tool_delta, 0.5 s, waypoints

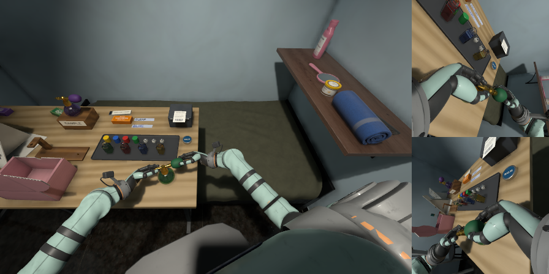R -90 559 333, -92 -5 -40, -36 57 74, 28, tips 14 16 105, 17 56 105, 4 57 105. L -174 555 294, 94 -1 35, 27 -63 -73, 11, tips 13 -28 104, 20 -53 105, 5 -51 104. Base. Head -24 48. Camera 651, 2 77 64, 100 -2 0

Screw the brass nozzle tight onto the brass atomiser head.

R500500500500500500485t502527492i499482494m500491496 L501499499500500377499t500499500i500500500m500500500 B500500500 E501500
